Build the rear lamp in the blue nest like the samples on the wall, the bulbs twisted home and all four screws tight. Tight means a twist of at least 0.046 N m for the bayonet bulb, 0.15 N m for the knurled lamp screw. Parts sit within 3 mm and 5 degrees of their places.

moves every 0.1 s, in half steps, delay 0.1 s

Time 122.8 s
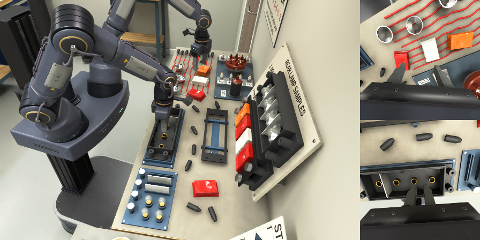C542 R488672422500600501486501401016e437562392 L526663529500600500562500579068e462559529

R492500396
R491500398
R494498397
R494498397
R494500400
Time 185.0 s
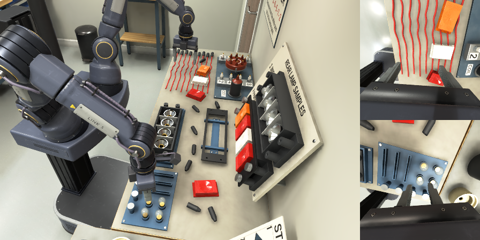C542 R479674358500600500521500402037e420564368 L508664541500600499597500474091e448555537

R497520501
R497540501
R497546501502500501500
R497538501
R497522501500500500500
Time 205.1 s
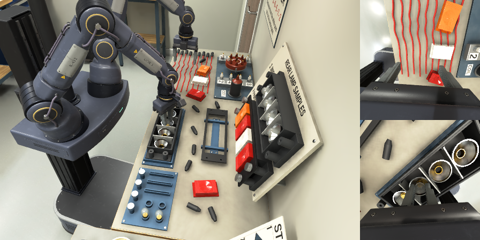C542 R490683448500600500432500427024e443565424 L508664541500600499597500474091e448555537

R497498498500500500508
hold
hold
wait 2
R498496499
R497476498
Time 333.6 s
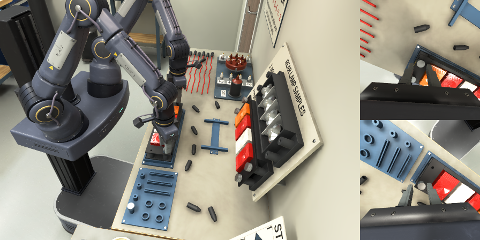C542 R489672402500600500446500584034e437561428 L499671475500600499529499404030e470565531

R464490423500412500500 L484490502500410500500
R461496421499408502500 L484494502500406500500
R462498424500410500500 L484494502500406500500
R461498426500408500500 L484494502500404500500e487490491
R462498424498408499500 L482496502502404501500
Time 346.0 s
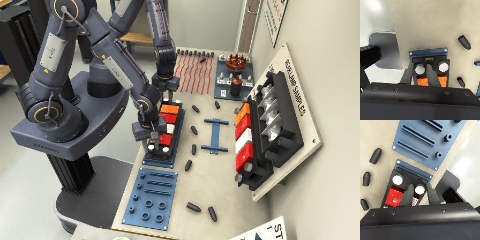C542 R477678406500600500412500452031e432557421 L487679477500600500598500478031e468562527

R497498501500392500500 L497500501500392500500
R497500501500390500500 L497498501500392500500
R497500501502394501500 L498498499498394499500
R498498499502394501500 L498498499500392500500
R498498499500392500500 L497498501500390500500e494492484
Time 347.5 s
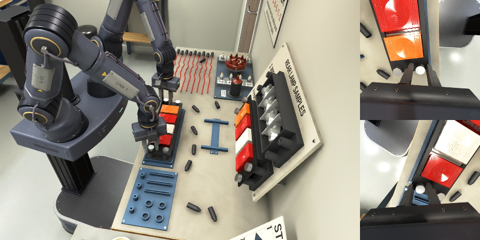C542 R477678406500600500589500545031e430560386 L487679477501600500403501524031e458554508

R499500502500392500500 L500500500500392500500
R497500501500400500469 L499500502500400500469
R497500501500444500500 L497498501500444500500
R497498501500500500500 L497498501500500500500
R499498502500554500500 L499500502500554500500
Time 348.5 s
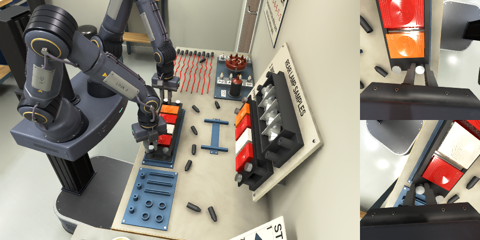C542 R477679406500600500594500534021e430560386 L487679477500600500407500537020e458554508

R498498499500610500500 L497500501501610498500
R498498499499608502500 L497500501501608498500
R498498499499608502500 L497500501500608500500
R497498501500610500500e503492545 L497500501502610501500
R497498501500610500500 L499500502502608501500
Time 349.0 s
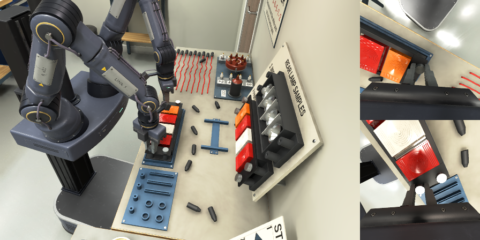C542 R477679406500600501577500436021e431558395 L487679477501600500485500599020e462556515

R497500501499610502500 L499500502500610500500
R498500499499608502500 L497500501501608498500
R498500499500608500500 L497500501503608499500
R498500499500608500500 L497500501502608501500
R498500499500608500500 L499500502502608501500
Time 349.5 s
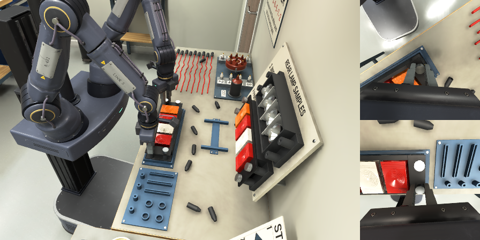C542 R477679406500600500483500401021e431556407 L487679477501600500577500563020e465559520

R498500499500610500500 L499500502501610498500
R498500499499608502500 L499500502501610498500
R498500499500606500500 L499500502503608499500e515518524
R498500499500610500500e506512559 L499500502503610499500
R497500501499610502500 L499500502500610500500
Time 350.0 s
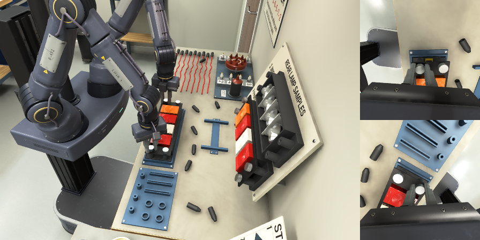C542 R477679406500600500403500474021e433558423 L487679477500600500590500456020e469563528

R497500501499610502500 L499500502500610500500
R498500499500610500500 L499500502501610498500
R498500499500606500500 L497500501501608498500
R498500499499608502500 L497500501501610498500
R498500499499602502500 L497500501500602500500
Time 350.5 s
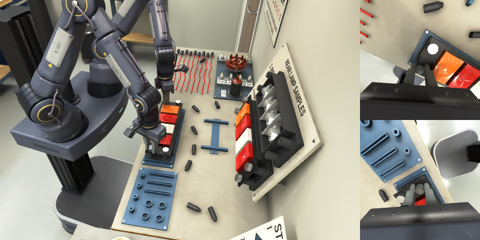C542 R477679406500600501422500562021e434561434 L487679477501600500517500402020e471566532

R498500499499564502500 L497500501500564500500
R498500499500522500500
hold
L498500499500500500500
hold
R497500498500498500510 L498500499500498500510
R497500498500492500500 L498500499500492500500
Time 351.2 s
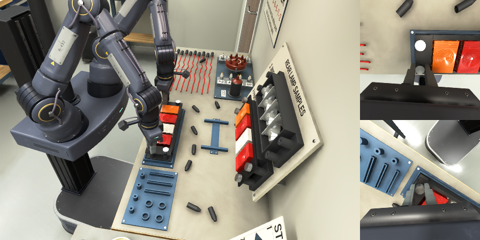C542 R477679406500600500452500588021e435565441 L487679477501600500478500402020e473569534

R497500498500478500500 L498500499500478500500
R498500499500444500500 L498500499500442500500
R497498501500410500500 L498500499500408500500
R498498499500392500500 L498500499500392500500
R498498499501392498500 L498500499500392500500e494488484
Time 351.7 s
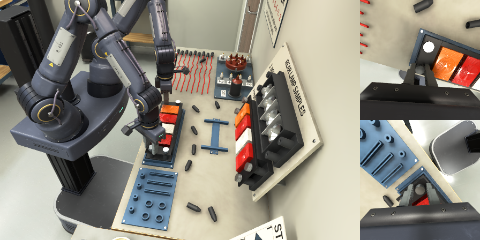C542 R477679406499600500415500552031e434561433 L487679477501600500529500404020e471565531

R498498499501390498500 L498500499500390500500
R497498501500390500500 L497498501500390500500
R497498501500394500500 L497498501500392500500
R497498501500392500500 L498498499498390499500
R498500499500392500500 L498498499498390499500
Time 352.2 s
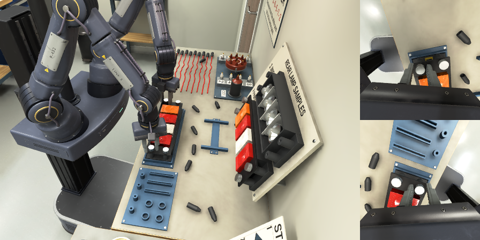C542 R477679406500600500408500462031e432557420 L487679477500600500595500467030e468563526

R498500499500390500500 L497498501500390500500
R498498499500390500500 L498498499500390500500
R497498501500392500500e498500460 L498498499500390500500
R497498501500392500500 L497498501500390500500
R497498501500392500500 L498498499498392499500
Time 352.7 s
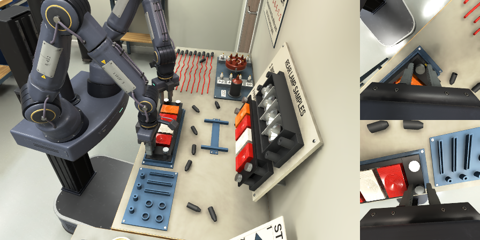C542 R477679406500600500496500400031e431556405 L487679477500600500568499573030e464558519

R498498499500392500500 L498500499498392499500
R498500499500392500500 L497500501500392500500e494494484
R498500499500390500500 L497498501500390500500
R499498502500392500500 L499498502500392500500
R497498501500394500500 L497498501498392499500
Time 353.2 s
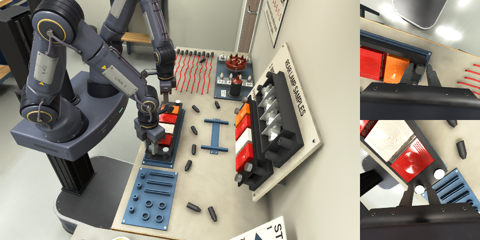C542 R477679406500600500585500447031e431558394 L487679477501600500471500596030e461556514

R497500501500394500500e501508469 L498500499498392499500
R497500501500392500500 L498500499500392500500
R499498502500390500500 L500498500500390500500
R498498499500390500500 L499498502498390499500
R498498499500394500500 L497498501498394499500
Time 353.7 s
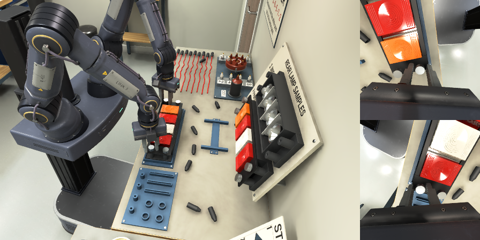C542 R477679406500600500593500537031e430560386 L487679477500600501406500533030e458554507

R497500501500392500500 L497498501500392500500
R499500502500402500469 L497500501500402500469
R499498502500444500500 L497500501500444500500
R497498501500500500500 L499498502500500500500
R497500501500552500500 L499498502500554500500
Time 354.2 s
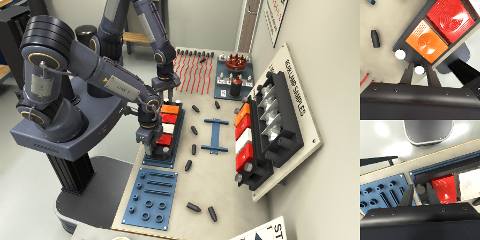C542 R477679406500600500533500594031e430563379 L487679477500600500413500451030e455553500

R499500502500592500500e502488530 L497500501500592500500
R498500499500608500500 L499500502500608500500
R498500499500610500500 L499500502500610500500
R498500499500612500500 L499500502500610500500
R498500499500610500500 L499500502500610500500
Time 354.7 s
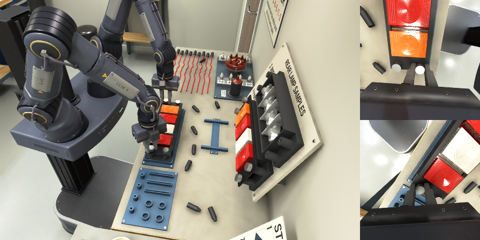C542 R477679406500600500590500544021e430560385 L487679477500600500404500527020e458554507

R498500499499610502500 L499500502500610500500
R497500498499610502500e503490543 L499500502500610500500
R497500498500610500500 L499500502501610498500
R497500498499608502500 L499500502501608498500
R497500498499610502500 L499500502501610498500
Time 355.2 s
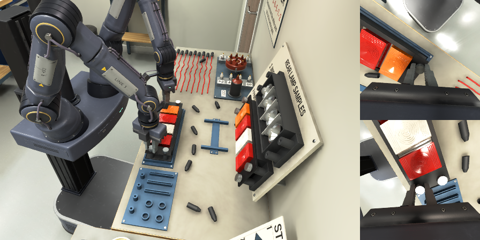C542 R477679406500600500576500435021e431557398 L487679477501600500485500599020e462556515

R496500499500608500500 L499500502503608499500
R496500499500610500500 L499500502503610499500
R496500499499608502500 L499500502502608501500e518514524
R496500499499608502500 L497500501501608498500
R497500501500610500500 L497500501501610498500
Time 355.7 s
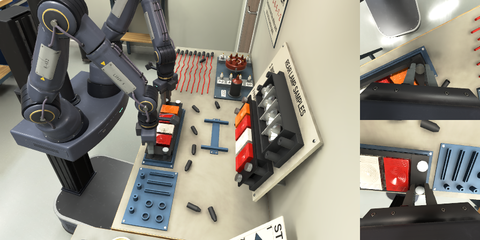C542 R477679406500600500484500401021e431556409 L487679477500600500577500563020e465559521

R497500501500610500500e508504553 L497500501502610501500
R497500501500610500500 L497500501502610501500
R497500501500608500500 L497500501501608498500
R497500501500608500500 L497500501501610498500
R497500501500608500500 L497500501500608500500
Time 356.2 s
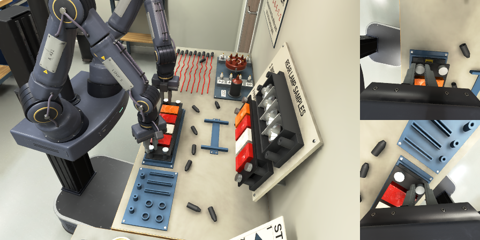C542 R477679406500600500410500456021e432557420 L487679477501600500597500475020e468562526

R498500499500608500500 L498500499500608500500
R500500500500610500500 L498500499500610500500e518522524
R500500500500608500500 L498500499500610500500
R500500500499608502500 L498500499501608498500
R498500499500602500500 L498500499501602498500
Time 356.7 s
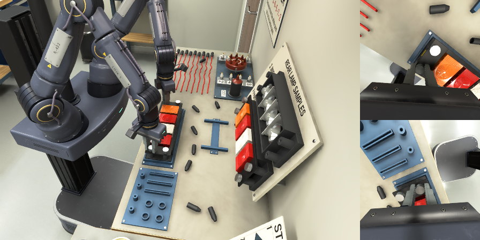C542 R477679406500600500416500554021e434561434 L487679477500600500528500404020e471566532

R498500499500560500500 L498500499500562500500
R498500499500520500500 L498500499500522500500
hold
hold
R498500499500492500510 L498500499500492500510
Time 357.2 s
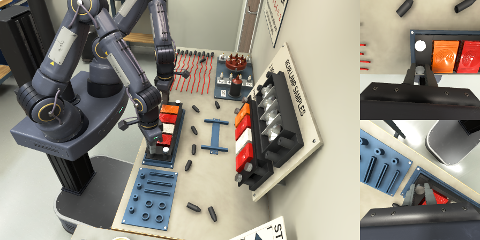C542 R477679406500600500452500588021e435564441 L487679477501600500478500402020e473568534

R498500499500478500500e501500496 L497500501500478500500
R498500499500442500500 L497500501500442500500
R498500499500408500500 L498500499500408500500
R498500499500392500500 L499498497500392500500
R498498499500390500500 L498498499500390500500
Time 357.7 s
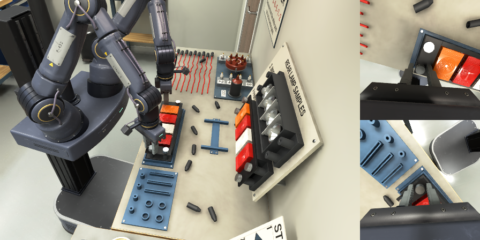C542 R477679406500600500421500561031e434562435 L487679477501600500519500402030e471566532

R497498501500390500500 L497498501500390500500
R497500501500392500500 L497498501500392500500
R497500498500394500500 L498498499498392499500e494490484
R497498498500392500500 L498498499500392500500
R498498499500390500500 L497500501500390500500
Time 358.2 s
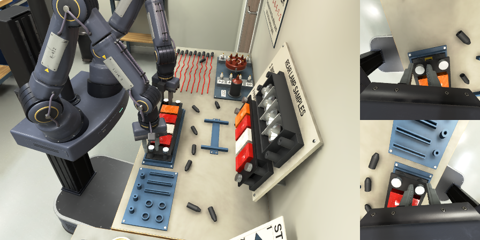C542 R477679406500600500407500462031e433557421 L487679477501600500594499467030e468562526

R497500501502394501500 L498500499500392500500
R497498501502392501500 L498498499500390500500
R498498499500390500500 L498498499498390499500
R498498499501390498500 L497498501498390499500
R497500501500392500500e498504463 L497498501500392500500
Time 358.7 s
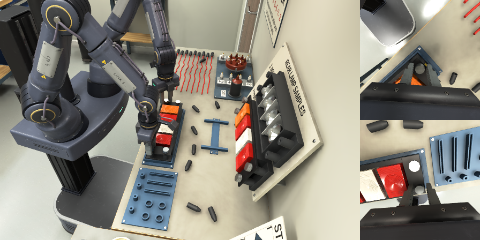C542 R477679406500600500487500401031e432556407 L487679477501600500576499565030e465559520

R497500501500392500500 L497500501500390500500
R499498502500390500500 L498500499500390500500
R498498499500392500500 L498498499500392500500
R498500499500390500500 L497498501498390499500
R497500501500390500500 L497500501498390499500
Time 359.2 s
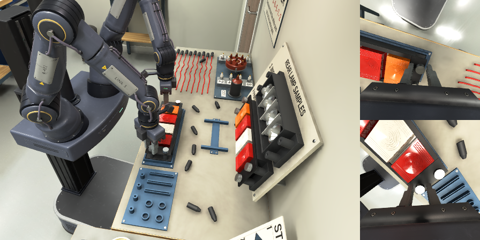C542 R477679406500600500584500446031e431558394 L487679477500600500473500596030e461555512

R497498501500390500500 L497500501500390500500e492494480
R500498500500394500500 L500498500500392500500
R500500500500392500500e500510471 L499498502498390499500
R497500501500392500500 L498498499498392499500
R497498501500390500500 L497500501500390500500
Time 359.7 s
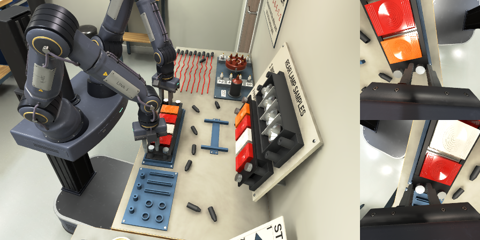C542 R477679406500600500593500536031e431560386 L487679477501600500406501534030e458554508

R497498501502390501500 L500500500500390500500
R497500501502402501469 L497498501500402500469
R499500502501444498500 L497498501500446500500
R499498502501500498500 L497500501500502500500
R499498502500554500500 L499500502500554500500
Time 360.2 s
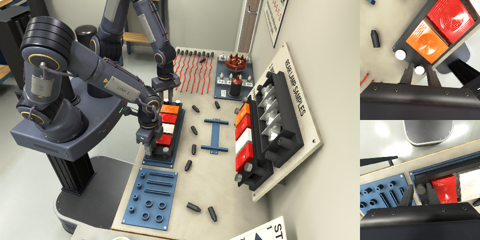C542 R477679406500600500533500594031e430563379 L487679477500600500413500451023e455553500

R499500502500592500500 L499500502500592500500
R498500499499608502500 L499500502500606500500
R498500499499610502500e505484539 L499500502500612500500
R498500499497610501500 L499500502500612500500
R498500499497610501500 L499500502500610500500
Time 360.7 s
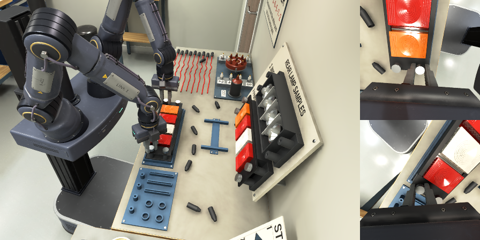C542 R477679406500600501590500543021e431560385 L487679477500600500404500527020e458554506

R497500498500610500500 L499500502500610500500
R497500498500608500500 L499500502500608500500
R497500498499610502500 L499500502501610498500
R497500498499608502500 L499500502501608498500
R497500498499608502500 L499500502501608498500
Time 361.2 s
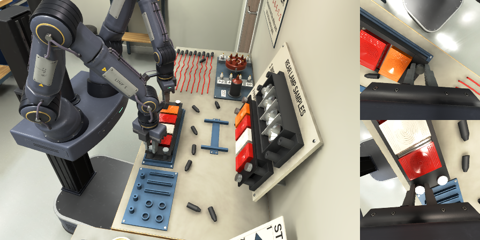C542 R477679406500600500582500443021e431558395 L487679477500600500475500597020e461556513

R496500499499608502500 L500500500503608499500
R496500499499610502500e504498548 L500500500503610499500
R496500499500606500500 L500500500500608500500
R497500501500608500500 L500500500500610500500
R498500499500610500500 L497500501500610500500
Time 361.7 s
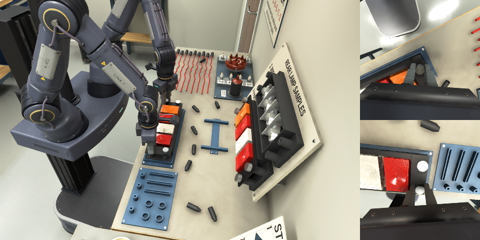C542 R477679406500600500483500401021e432556409 L487679477500600500578500563020e465559521

R498500499500608500500 L497500501500608500500
R498500499500608500500 L497500501501608498500e516516523
R497500501500610500500 L497500501501610498500
R497500501500610500500 L498500499501610498500
R497500501500610500500e509514559 L498500499501610498500
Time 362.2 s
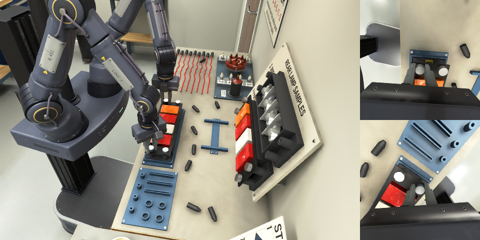C542 R477679406500600500411500455021e432557419 L487679477500600500597500475020e468562526

R499500502500606500500 L497500501500608500500
R499500502500606500500 L497500501500608500500
R498500499500606500500 L497500501501608498500
R498500499500608500500 L498500499501608498500
R498500499499600502500 L498500499502600501500
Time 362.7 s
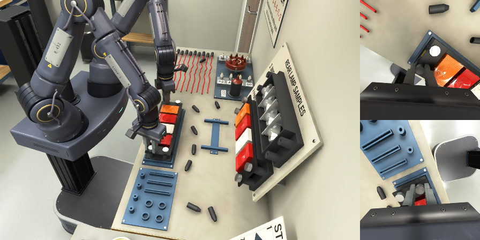C542 R477679406500600500417500555021e434561434 L487679477501600500526500403020e471566531

R498500499499564502500 L497500501502564501500
R498500499500520500500 L497500501500520500500
hold
hold
R498500499500492500510 L497500501501492498510
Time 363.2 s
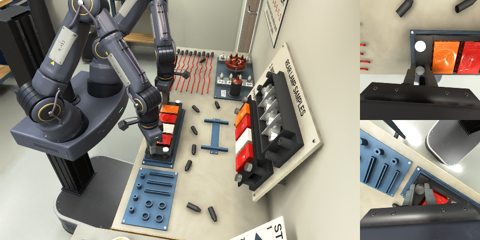C542 R477679406500600500452500588021e435564441 L487679477500600500479500402020e473568533

R498500499500478500500 L497500501500478500500
R498500499500442500500 L497500501500442500500
R498500499500408500500 L497500501500408500500e493490486
R498500499500394500500 L497498498500394500500
R498498499500392500500 L498498499500392500500
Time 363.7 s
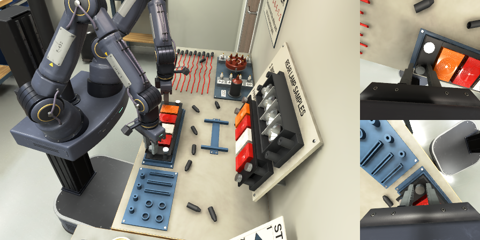C542 R477679406500600500420500560031e434562435 L487679477500600500520500402030e472566531

R497498501503390499500 L499498497498390499500
R497500501502392501500 L498498499498390499500
R498500499500392500500 L497498501500392500500
R498498499500390500500 L498498499500390500500
R498498499501392498500e496494456 L498498499500390500500
